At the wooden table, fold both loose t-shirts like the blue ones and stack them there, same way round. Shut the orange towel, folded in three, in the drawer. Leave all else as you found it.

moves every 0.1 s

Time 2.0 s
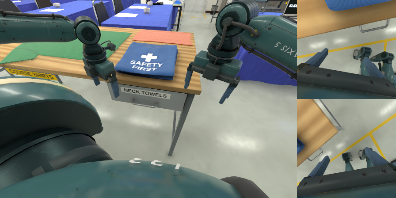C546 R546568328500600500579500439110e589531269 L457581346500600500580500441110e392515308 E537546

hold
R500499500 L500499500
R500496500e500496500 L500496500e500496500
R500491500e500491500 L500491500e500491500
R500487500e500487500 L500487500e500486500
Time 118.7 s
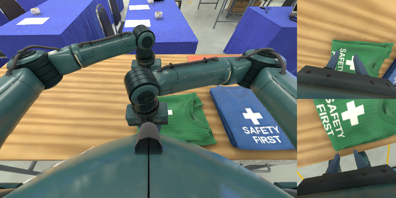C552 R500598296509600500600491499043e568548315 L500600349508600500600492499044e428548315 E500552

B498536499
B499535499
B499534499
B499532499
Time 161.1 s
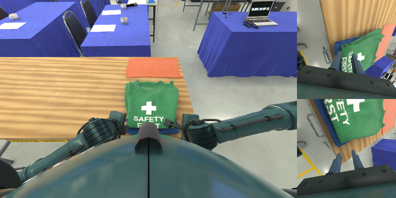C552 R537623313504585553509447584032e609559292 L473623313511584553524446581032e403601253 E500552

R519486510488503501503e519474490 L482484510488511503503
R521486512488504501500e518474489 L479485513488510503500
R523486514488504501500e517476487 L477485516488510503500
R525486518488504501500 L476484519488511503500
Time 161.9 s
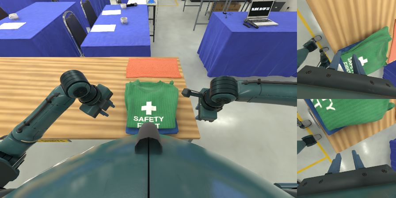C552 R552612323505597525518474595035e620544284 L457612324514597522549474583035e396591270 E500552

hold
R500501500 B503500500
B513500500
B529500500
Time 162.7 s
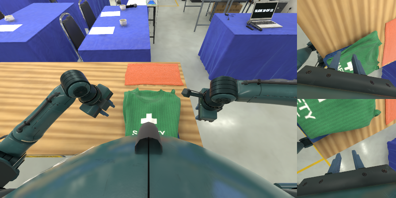C552 R552612323505597525519474595035e620545284 L457612324514597522549474583035e397591269 E500552

B523500500
hold
hold
hold
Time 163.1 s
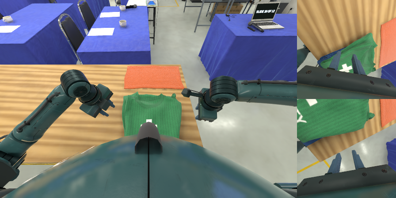C552 R552612323505597525519474595035e620545284 L457612325514597522549474583035e397591270 E500552

hold
hold
hold
hold
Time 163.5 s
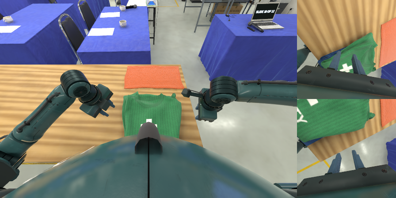C552 R552612323505597526519474595035e620545284 L457612324514597522549474583035e397591270 E500552

R500503505498499500504 L505502511499506501500
R500505510497499501507 L510504522498513503503
R500507512496499501500 L512504526498515504500
R501507511496499500500 L512503525499515503500
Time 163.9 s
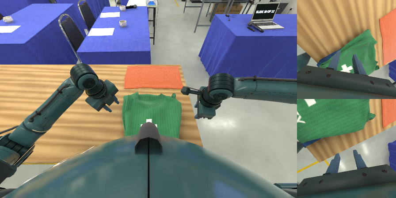C552 R552614327504598522518478596042e619545286 L461614332513598518562478575038e401589277 E500552

R500506510496499500500 L512503524499515503500
R499506511496498501505 L512504525498515503500
R500506512496498501500 L512504525498515503500
R501506511497499501503 L512504525499515503500
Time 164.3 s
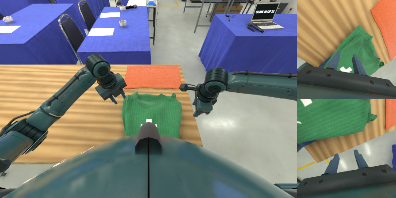C552 R552616331503599517516483597047e616546288 L465615342512598512577483562038e408586288 E500552

R500506510497499501500 L512503525499515504500
R500506511496499500500 L512503525499515504500
R500506512496499500500 L512504525498515503500
R500506512496498501505 L511504525498515503500
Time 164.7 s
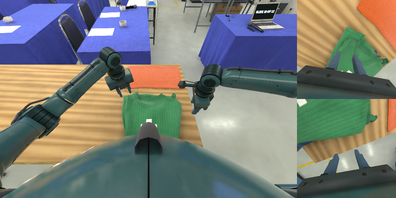C552 R552619336502599511514489598050e613547291 L471617353509599508590489542038e417581297 E500552

R500506511497498501500 L511503525499515503500
R500506511497499501503 L512504525499515503503
R501507511496499500500 L512504525499515503500
R500507511496499500500 L512504525499515503500
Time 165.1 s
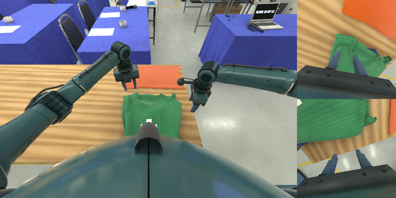C552 R553622342501600505512495599058e610548294 L476619365504600502598495518041e428574305 E500552

R500506511496499501500 L513504525499515503500
R500505510497498501500 L512503523499513503500
R501504506 L507502514500508502500
R500501502500500500503 L502501505
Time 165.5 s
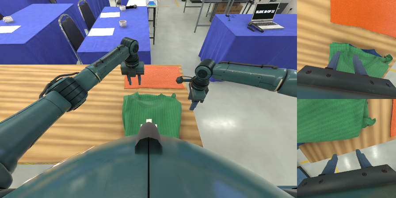C552 R552625345500600500510500600058e607550297 L481621374500600500600500499041e440567310 E500552

hold
R500499500500500500500 L500500500500500500500
L500500500
hold
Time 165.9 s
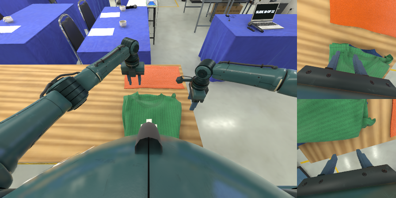C552 R553624345500600500510500600061e607550297 L481621374500600500600500498041e440567311 E500552

hold
hold
hold
R499510501500500500497 L500511499500500500497
R498520502500501500500e493505505 L500522497500500500495
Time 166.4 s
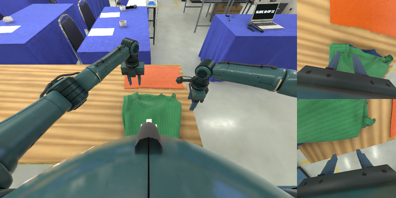C552 R553626346500600500510500600059e607550297 L480622374500600500600500499038e440567310 E500552

R497524502e491507506 L501527496
R497522503500501500500e492510504 L501526496
R497522502 L501526496
R497520502 L501524496
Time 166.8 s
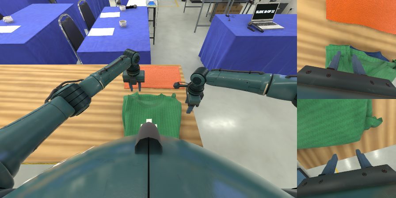C552 R551636347500600500511500599058e603554299 L481634372500600500600500498036e442572308 E500552

R498513501 L501514498
L500505499
hold
hold
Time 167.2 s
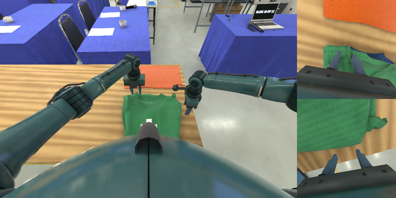C552 R551639347500600500511500599058e602556299 L481638371500600500600500498036e442573308 E500552

L500500500500500500492
hold
hold
hold
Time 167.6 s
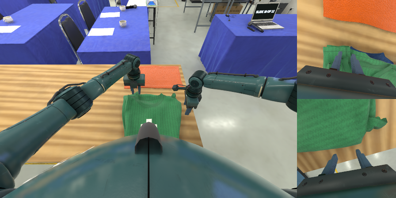C552 R551639347500600500511500599058e602556299 L481638371500600500600500498028e442573307 E500552

L499500501500500500493
hold
L500500500
L501500500500500500493
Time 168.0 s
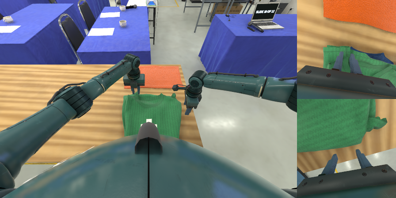C552 R551639347500600500511500599058e602556299 L481638371500600500600500498016e442573308 E500552

L500501500
hold
hold
L500500500500500500495
hold
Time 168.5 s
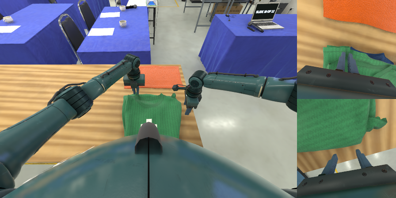C552 R551639347500600500511500599058e602556299 L481638371500600500600500498007e443573308 E500552

hold
hold
L500500500500500500493
hold
L500501500
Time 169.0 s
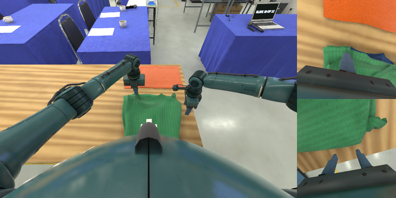C552 R551639347500600500511500599058e602556299 L481638371500600500600500498000e443573308 E500552

hold
hold
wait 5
R496501500 L502502499
R493502500500499500500 L504505499
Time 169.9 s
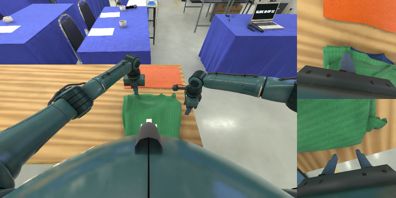C552 R550639347500600500511500599058e602556300 L481638371500600500600500498000e443573307 E500552

R491503500 L505506499
R492504500500498499500 L505505499
R493504501 L506503499
R493503501500499500500 L507502500
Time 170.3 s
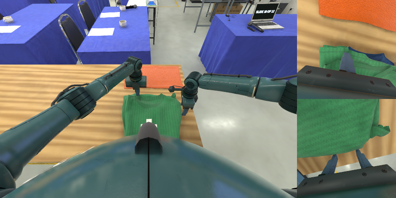C552 R547641347501600500509500600058e599557301 L483640371500600500600500498000e445573307 E500552

R493503500500499500500 L507501500
R493504500500498500497 L508500499
R494505500 L508501499
R495505500500499500500 L508501500
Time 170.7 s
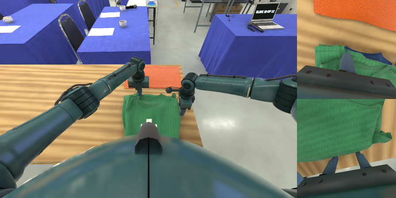C552 R544643347501600500507500600055e597558302 L487641371500600500600500498000e448573307 E500552

R495505500500499500500 L509501500
R494505500 L509500499
R495506500500499500500 L509500499
R496506500500498500500 L510500500
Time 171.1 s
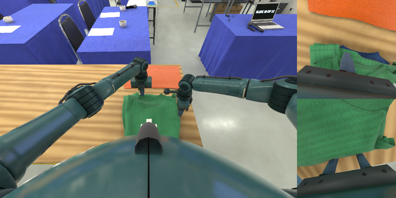C552 R541645347501600500506500600055e594560303 L491641370500600500600500498000e452572307 E500552

R496506500 L511501500
R496506500500499500500 L511501500
R498504500 L507500500
R499502500
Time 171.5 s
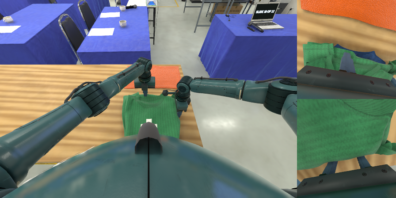C552 R540647347501600500504500600055e593561303 L495641370500600500600500498000e457570308 E500552

L499500500500499500500
hold
hold
hold
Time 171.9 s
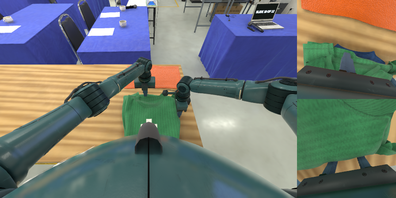C552 R540647347501600500504500600055e593561303 L495641370500600500600500499000e457570308 E500552

R502502500 L500496502503501506510
R504504500 L499492503507502512519
R506504499 L499491502508502514500
R507503499 L496493502508501514521
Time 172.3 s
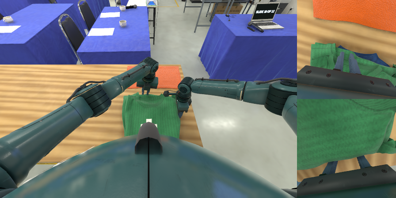C552 R542648347501600500504500600055e593562303 L494638371483598510599517497021e458570307 E500552

R507502500 L496493502508501514500
R507501500 L496495501507501514509e508495499
R508499500 L495498500506501514500
R510497500 L493499501506501514500
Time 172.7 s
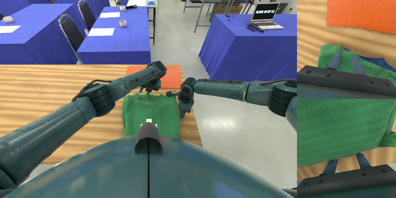C552 R545649347501600500504500600055e595562302 L492636372464591521593537498034e462569307 E500552

R511493500 L490500500505502513500
R511488500 L487500500503502513500
R511485500 L486501500502501512500
R510484500 L487500500502501510500
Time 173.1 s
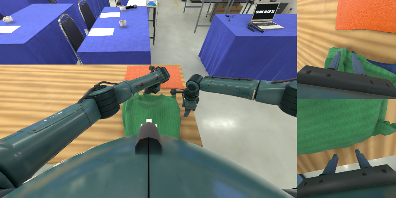C552 R550643347501600500504500600055e600559300 L487636372448581526584554499034e466569305 E500552

R508485500e509489497 L488500500501501506500
R505485499e508488498 L488500500
R505485499 L489500500
R505485499 L490501500
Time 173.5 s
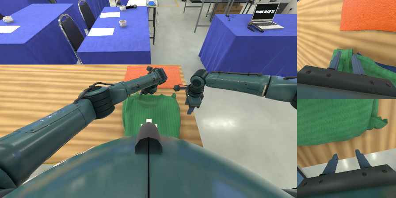C552 R553637347501600500504500600055e604554299 L482636372446579527582557498034e462571306 E500552

R505484498 L492500500
R504483497 L492500500
R503482498 L492500500
R501484499 L493500500
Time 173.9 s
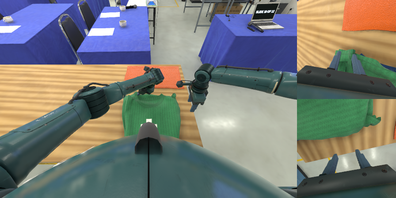C552 R554630346501600500504500600055e607551297 L479636372446580527582557498034e457572307 E500552

R501490499
R501497499 L499500500
hold
hold
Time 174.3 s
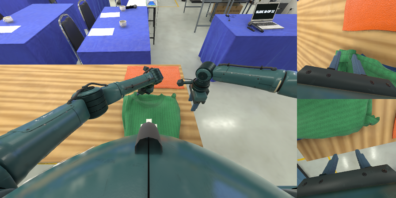C552 R555627345501600500504500600055e607550297 L478636372446580527582557498034e456572307 E500552

L499501500500500501496
L499502500500500501490
L499503500
L499503500500500500494
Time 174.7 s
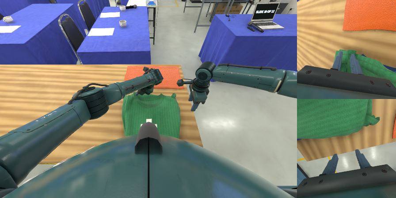C552 R555627345501600500504500600055e607550297 L477637372445579527582558498020e456572307 E500552

L498503499
L499503499500500499494
L499503500
L498503500500500500496
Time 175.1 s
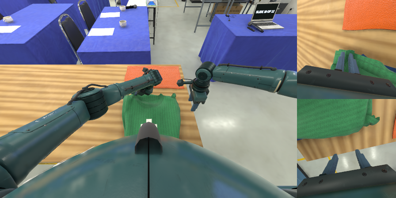C552 R555627345501600500504500600055e607550297 L477638372446580527582557498008e456573306 E500552

L498503500
L499503500500500500493
L499503499
L499502499
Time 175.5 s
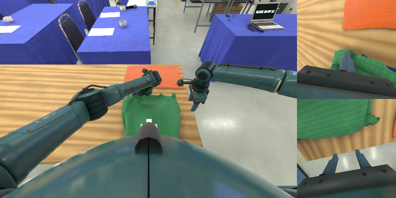C552 R555627345501600500504500600055e607550297 L476640372445580527582557498000e456573306 E500552

L499501500
hold
hold
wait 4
L510487498499499496510
